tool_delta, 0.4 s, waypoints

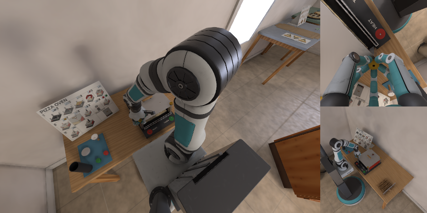R -138 667 336, 0 100 0, -87 0 -49, 21, tips 0 -19 145, 18 -6 145, 11 16 146, -10 15 145, -17 -6 145. Base. Camera 844, 0 83 56, 100 0 0

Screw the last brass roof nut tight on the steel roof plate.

R500500499500500599485t500510495i483506490m490484489r510484489l516505491
